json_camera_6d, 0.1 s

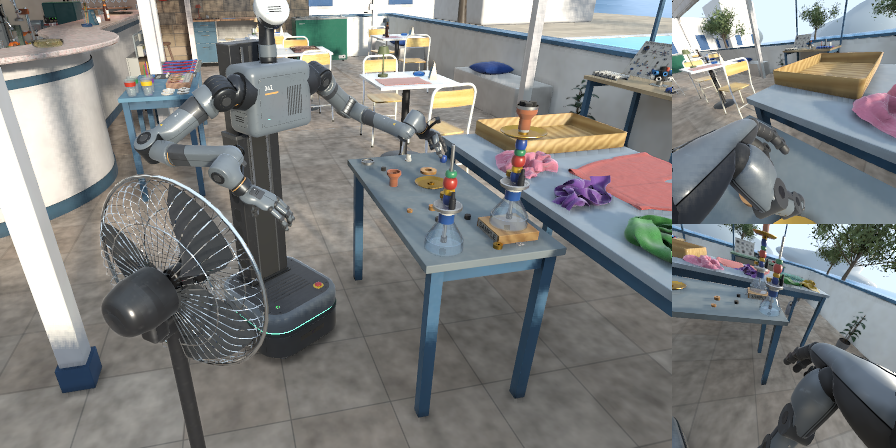R -202 -21 1505, 14 68 72, 93 15 -32, 96, tips 17 -17 120, 30 110 121, 6 111 122, -18 111 119. L 468 -317 2093, 47 85 23, -35 42 -84, 37, tips 17 -10 124, 27 -83 125, 6 -44 75, -13 -40 67. Base. Camera 1492, -1 -89 -45
{"right": {"position": [-0.202, -0.021, 1.505], "rotation": [0.333, -0.712, 0.618, 0.933, 0.154, -0.325], "gripper": 0.096, "thumb": [0.017, -0.017, 0.120], "index": [0.030, 0.110, 0.121], "middle": [0.006, 0.111, 0.122], "ring": [-0.018, 0.111, 0.119]}, "left": {"position": [0.468, -0.317, 2.093], "rotation": [0.811, -0.311, -0.496, -0.351, 0.419, -0.837], "gripper": 0.037, "thumb": [0.017, -0.010, 0.124], "index": [0.027, -0.083, 0.125], "middle": [0.006, -0.044, 0.075], "ring": [-0.013, -0.040, 0.067]}, "base": [0.000, 0.000, 0.000]}

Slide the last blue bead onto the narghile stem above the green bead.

{"right": {"position": [-0.202, -0.020, 1.505], "rotation": [0.333, -0.712, 0.618, 0.933, 0.154, -0.325], "gripper": 0.096, "thumb": [0.017, -0.017, 0.120], "index": [0.030, 0.110, 0.121], "middle": [0.006, 0.111, 0.122], "ring": [-0.019, 0.111, 0.119]}, "left": {"position": [0.477, -0.333, 2.143], "rotation": [0.833, -0.339, -0.437, -0.272, 0.437, -0.857], "gripper": 0.038, "thumb": [0.017, -0.010, 0.124], "index": [0.027, -0.083, 0.125], "middle": [0.006, -0.044, 0.075], "ring": [-0.013, -0.040, 0.067]}, "base": [0.000, 0.000, 0.000]}
